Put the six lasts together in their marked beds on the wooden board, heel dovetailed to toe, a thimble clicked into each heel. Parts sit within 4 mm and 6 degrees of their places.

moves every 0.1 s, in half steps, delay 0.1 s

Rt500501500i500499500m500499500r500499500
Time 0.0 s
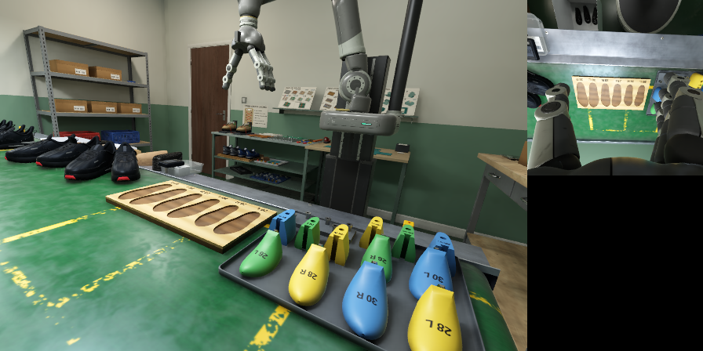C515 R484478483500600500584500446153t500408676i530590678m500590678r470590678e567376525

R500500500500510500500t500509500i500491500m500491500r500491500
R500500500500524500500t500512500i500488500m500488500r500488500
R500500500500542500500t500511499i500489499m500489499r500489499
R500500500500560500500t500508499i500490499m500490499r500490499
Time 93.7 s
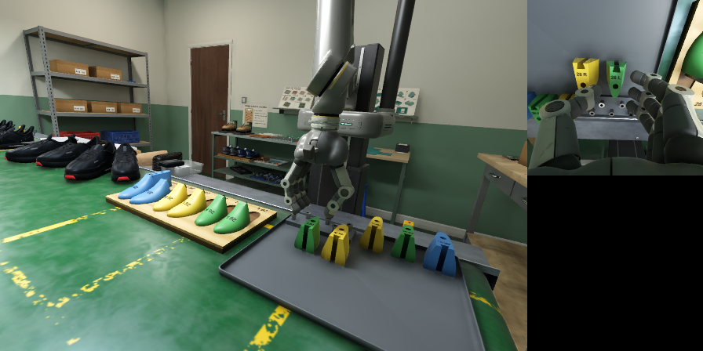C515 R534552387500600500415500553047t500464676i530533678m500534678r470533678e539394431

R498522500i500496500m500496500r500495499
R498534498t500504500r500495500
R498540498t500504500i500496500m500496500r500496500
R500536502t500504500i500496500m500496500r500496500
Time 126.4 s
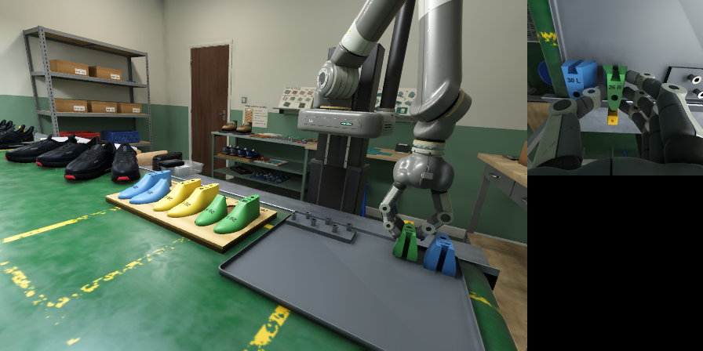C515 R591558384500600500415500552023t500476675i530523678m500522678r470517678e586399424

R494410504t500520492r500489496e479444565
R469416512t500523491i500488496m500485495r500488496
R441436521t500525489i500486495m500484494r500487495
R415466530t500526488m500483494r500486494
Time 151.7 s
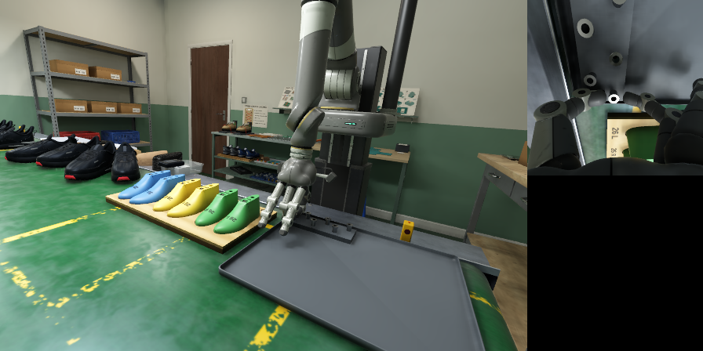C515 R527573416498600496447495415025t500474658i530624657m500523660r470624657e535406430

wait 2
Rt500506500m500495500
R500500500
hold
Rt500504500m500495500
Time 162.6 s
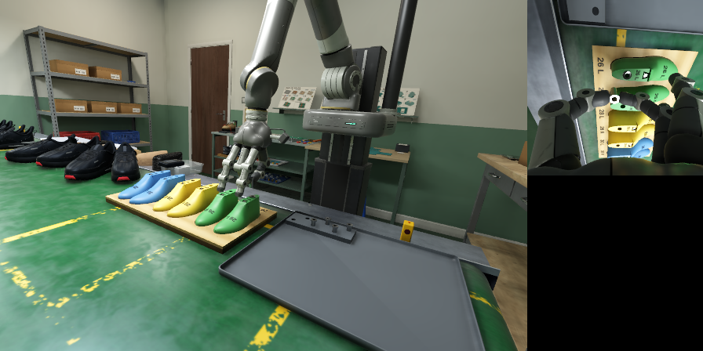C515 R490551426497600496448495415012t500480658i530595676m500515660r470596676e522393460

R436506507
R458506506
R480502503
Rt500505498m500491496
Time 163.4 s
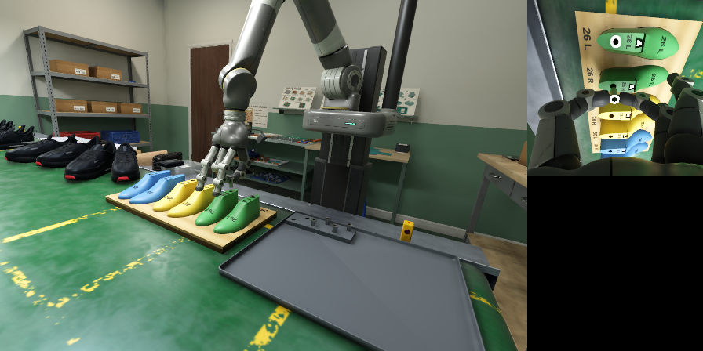C515 R480552427497600496447495415012t500480658i530594676m500515660r470594676e517396461

hold
R500510498
R500520498
R500520500
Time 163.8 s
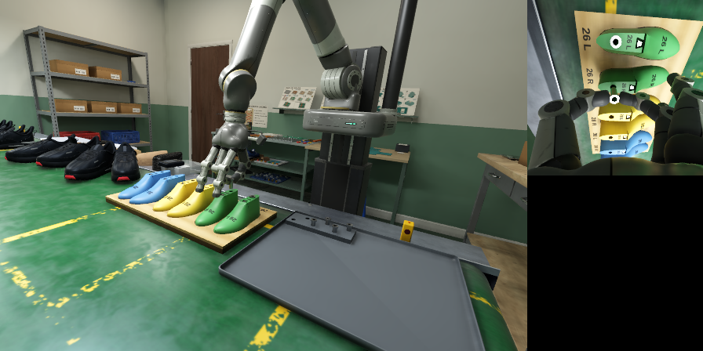C515 R480555427497600496447495415012t500480657i530594676m500515660r470594676e515398460

R500514500
R502508500
hold
R500500500
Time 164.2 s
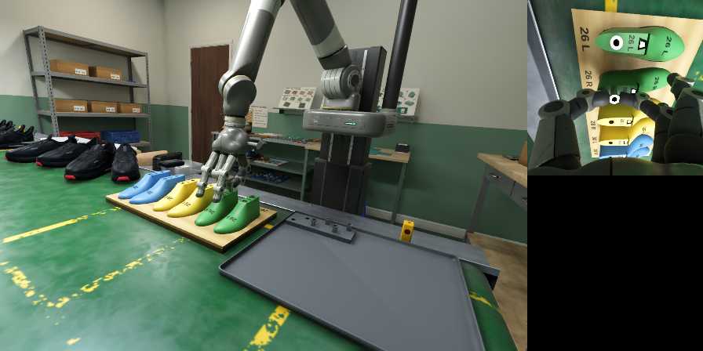C515 R480557427497600496447495415012t500480657i530594676m500515660r470594676e514399459

hold
Rt500504498m500493497
R500506500t500501499m500498499
R500512500t500499500m500501500
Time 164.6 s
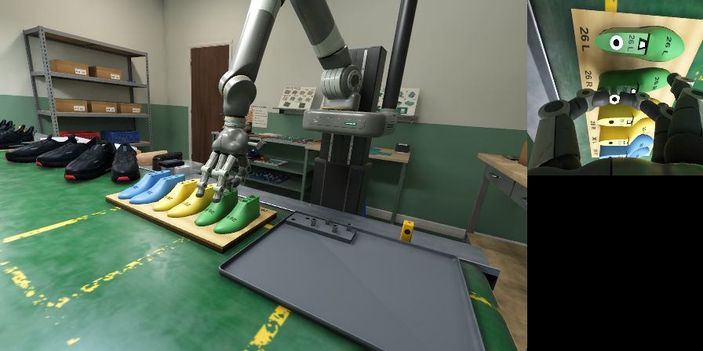C515 R480557427497600496448495415012t500480658i530594676m500516660r470594676e514399459

R500510500t500498500m500502500
Rt500497500m500503500
Rt500495500m500504499
R500498500t500494500i500514493m500506500r500515492
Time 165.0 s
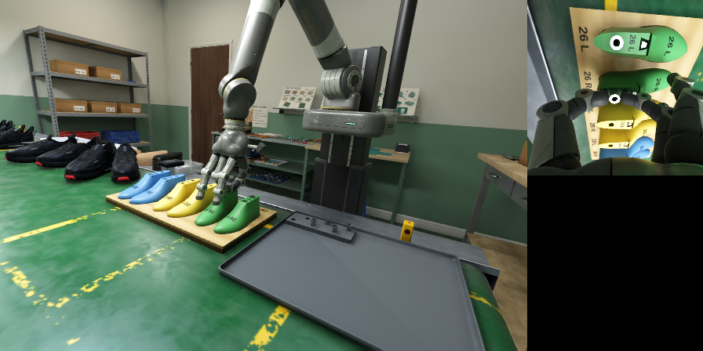C515 R480558427497600496448495415019t500477658i530594676m500519660r470594676e514400458

R496490494t500497500i500520489r500517491
R491484486r500517490
R485494479i500518488r500516489
R483508475r500514489
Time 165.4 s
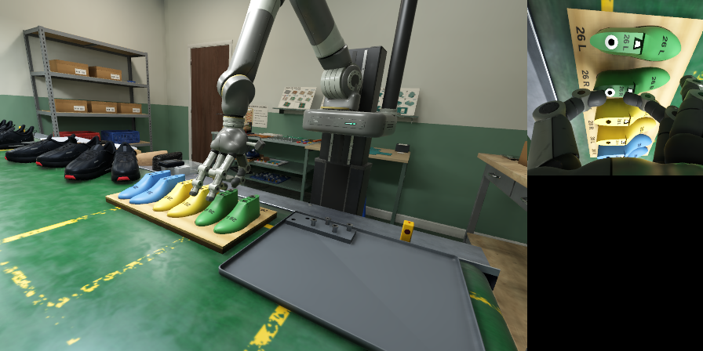C515 R478556424497600495447494415026t500474657i530615665m500523660r470613666e514400458

R487518483i500509493r500511491
R494520490
R496522494i500502498r500503498
R496528492t500500502
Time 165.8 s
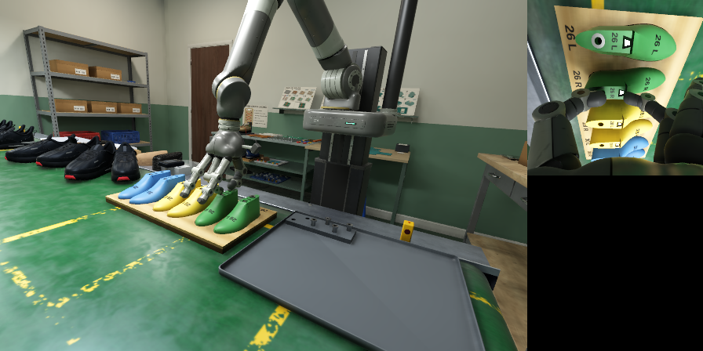C515 R477559422497600496447495415027t500474655i530623659m500523660r470624657e512403456

R496524492498498500500t500501504r500501500
Ri500503497
hold
Rt500501506r500501499
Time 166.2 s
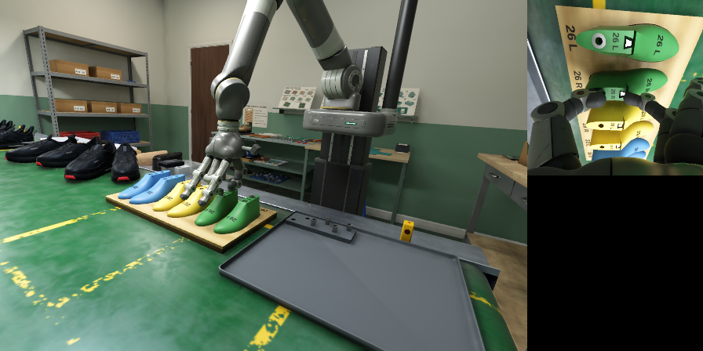C515 R477559422498600497447497415026t500474654i530622659m500524660r470623658e512403455

R494518490t500501507
R494504490
R499486490t500501508
R523466489
R554452489t500501501
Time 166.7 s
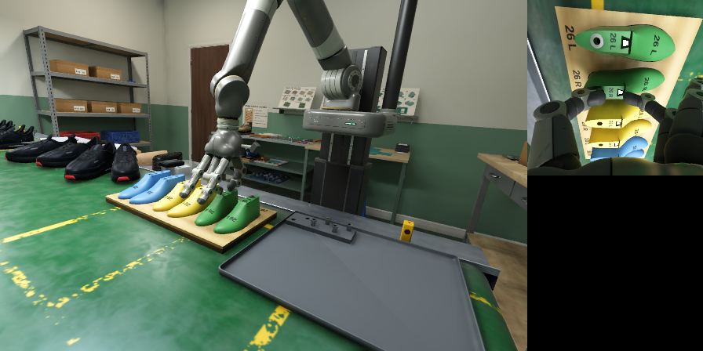C515 R477557421498600496448496415027t500474661i530622659m500524660r470623658e515400457

R579464486t500500497
R597488481t500500496
R603502479
R603504479
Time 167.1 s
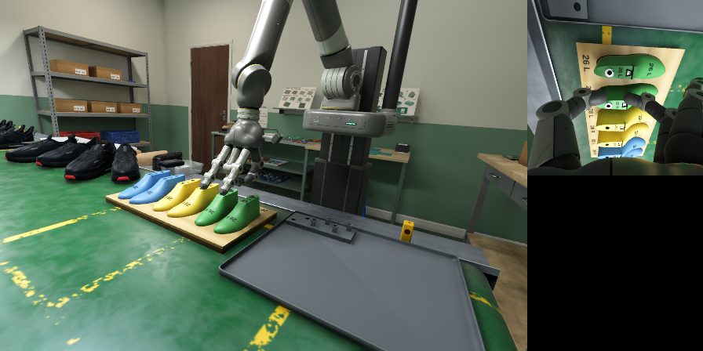C515 R495551417497600495448494415026t500475659i530622659m500524660r470623658e528393454

R603504481
R603508479
R599518479
R597530481
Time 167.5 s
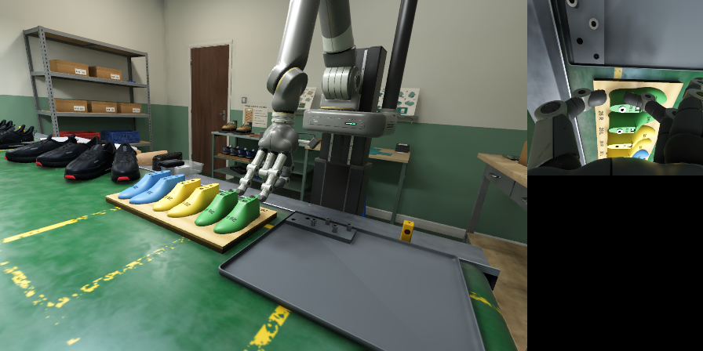C515 R518552413497600495448494415026t500475658i530622659m500524660r470623658e540392446

R591542483
R581548484
R560540489
R540528492
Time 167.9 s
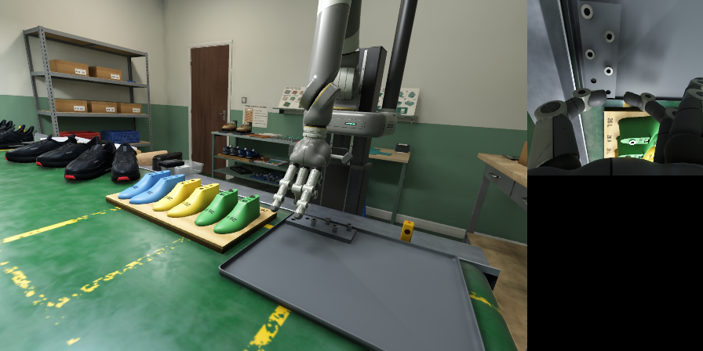C515 R537562409497600496448495415026t500474658i530622659m500524660r470623658e549397434

R520514497
hold
hold
hold
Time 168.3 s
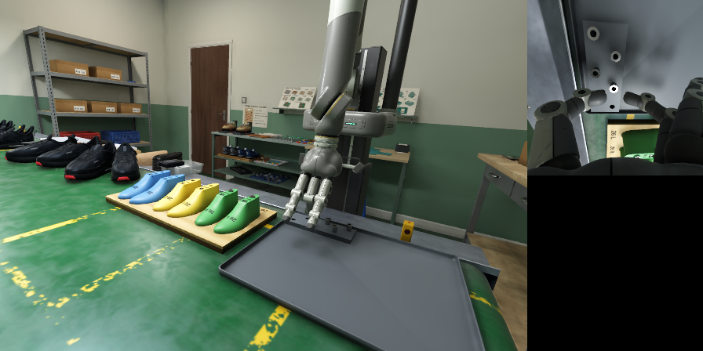C515 R541564408497600496448495415026t500474658i530622659m500524660r470623658e551399432

hold
R498518500
R498536500
R498542500
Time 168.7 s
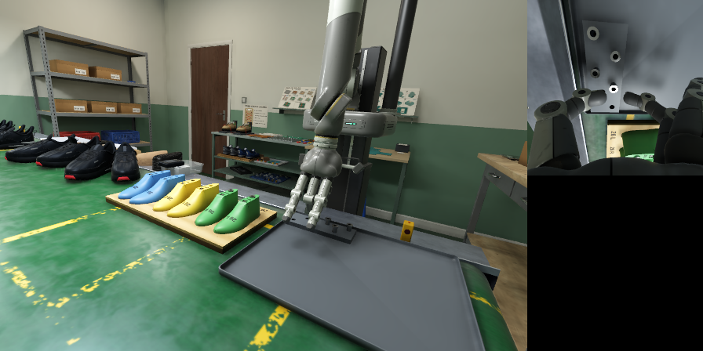C515 R540567408497600495448495415026t500474658i530622659m500524660r470623658e549402428

R498536502
R500522502
hold
hold
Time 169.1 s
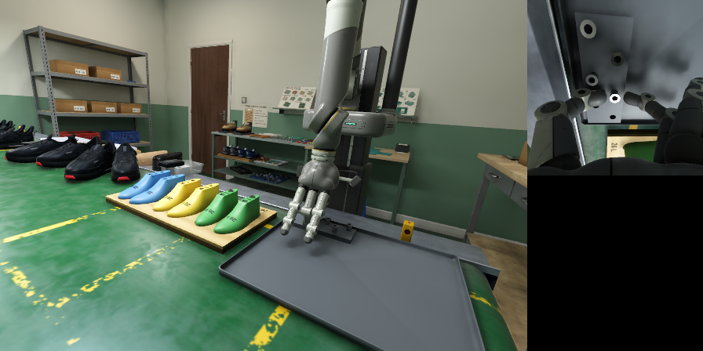C515 R540573408497600496448495415026t500474658i530622659m500524660r470623658e548406425

hold
Rt500505500i500503497m500495500
hold
Rm500495500
Rt500504500i500503497m500495500
